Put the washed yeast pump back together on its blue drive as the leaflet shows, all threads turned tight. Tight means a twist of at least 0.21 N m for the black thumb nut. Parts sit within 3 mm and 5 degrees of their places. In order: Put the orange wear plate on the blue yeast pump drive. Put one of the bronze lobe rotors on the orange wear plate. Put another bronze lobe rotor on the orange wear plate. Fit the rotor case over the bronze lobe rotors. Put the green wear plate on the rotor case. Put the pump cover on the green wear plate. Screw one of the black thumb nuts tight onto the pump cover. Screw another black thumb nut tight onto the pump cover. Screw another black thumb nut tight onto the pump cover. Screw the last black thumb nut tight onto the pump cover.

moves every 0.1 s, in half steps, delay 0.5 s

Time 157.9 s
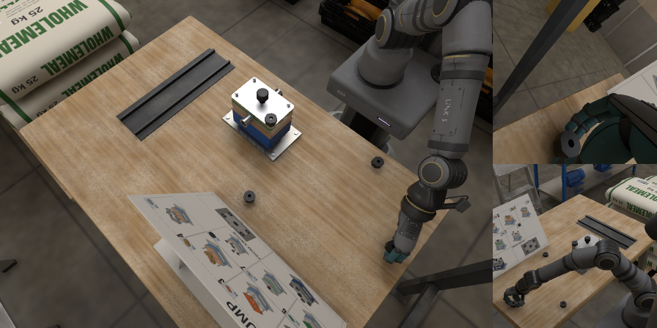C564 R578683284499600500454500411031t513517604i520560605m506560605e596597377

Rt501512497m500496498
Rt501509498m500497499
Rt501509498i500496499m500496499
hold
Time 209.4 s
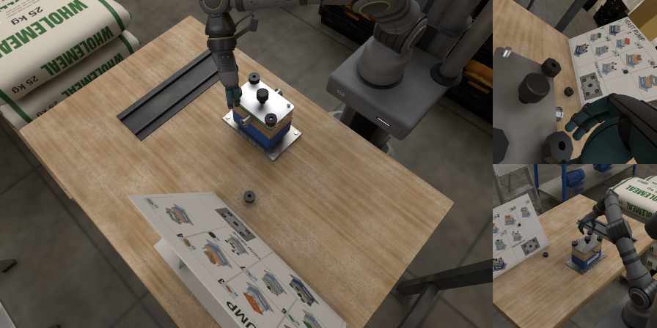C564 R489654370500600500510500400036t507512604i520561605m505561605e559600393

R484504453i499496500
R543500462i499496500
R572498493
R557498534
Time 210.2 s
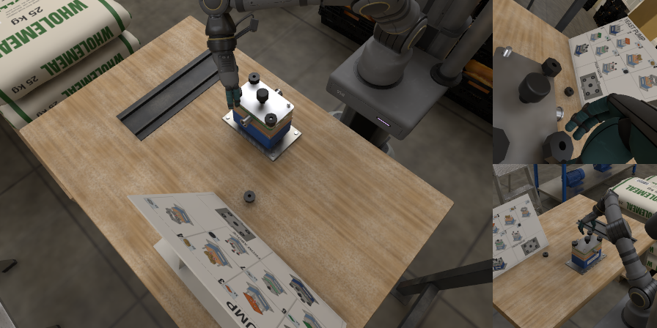C564 R489654370500600500510500400036t506512605i520561606m505561605e560600393

R482502453m499494499e491518480
R541500462i499496499m500499500e541478482
R572498493i500499500e566454495
R559500534
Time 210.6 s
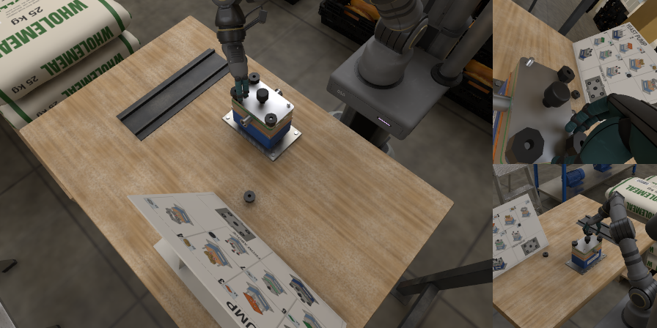C564 R491654376500600500510500401034t514518605i520561606m506567606e563596396

R518500549t509508500i500501500
R455500538
R426500505t501501500
R441502468
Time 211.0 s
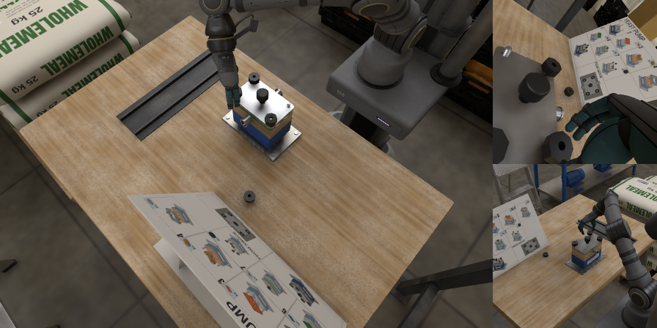C564 R489654370500600500510500400035t506513604i520560605m505560605e559600393

R484502453m499495499
R543500462i499496500
R573498485i500499500
R562500500
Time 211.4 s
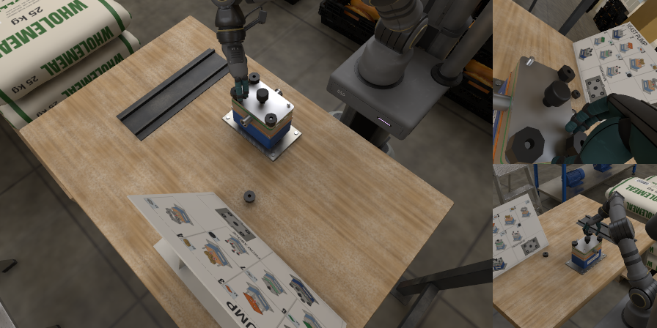C564 R490654376500600500510500401034t513518604i520562605m506567606e563596395

Rt508509500
Rt505508499
Rt501503500
Rt499500500
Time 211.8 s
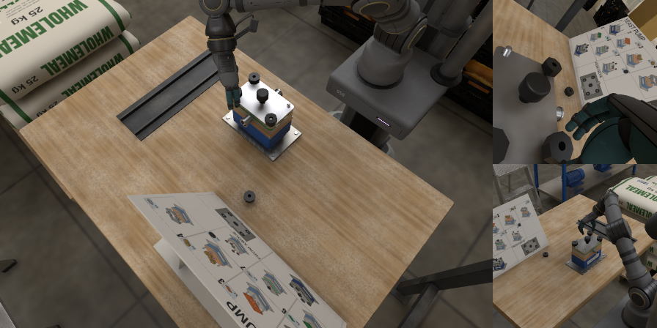C564 R489654370500600500510500400036t506512605i520561605m505561605e559600393

R500498510t499499500
R497496536e496502504
R484496553500500498500e482508507
R449496538e450532502
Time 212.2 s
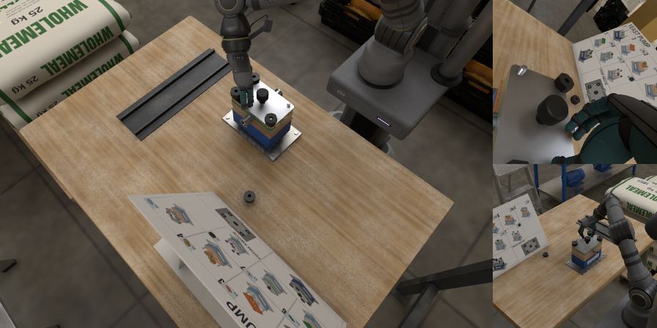C564 R495654370500600500510500400030t514518604i520561605m505561605e566595394

R428498505e434548497
R441502468
R482504453m500494498
R541500462i499495499m500499499
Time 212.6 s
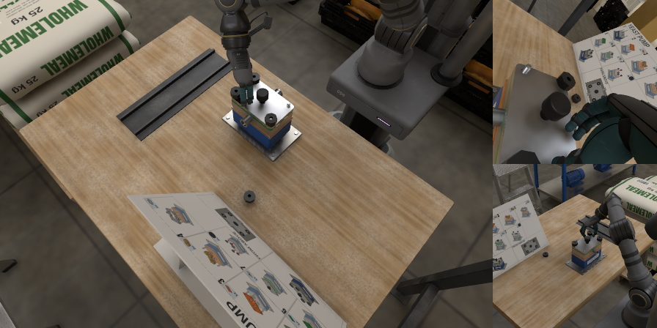C564 R495654374500600500510500400031t513518604i520561605m505561605e566595395

R572498493i500499500
R559498534m500501501
R518498549t507508500
R456500540
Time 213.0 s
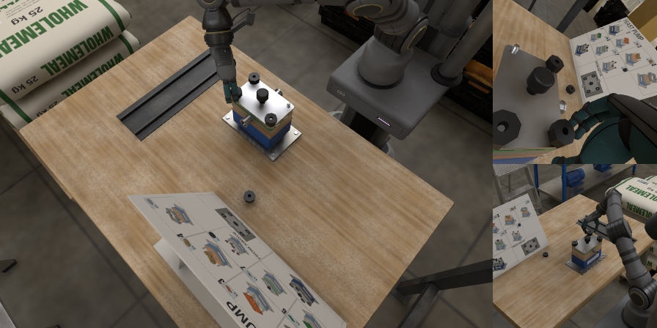C564 R485654373501600500510500401032t513517604i520563606m505561605e557601394

R426502507t501501500
R441504466m499495499
R482504453t499499500m499493498e493518480
R543500462i498495499m500498499
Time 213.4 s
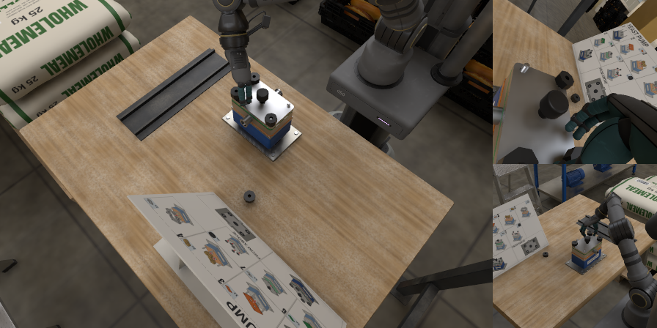C564 R495654374500600500510500400033t512515604i520561605m505561605e565595394

R572498493i499498500
R557498534t503503500
R516498549t507508500i500501500
R455500538
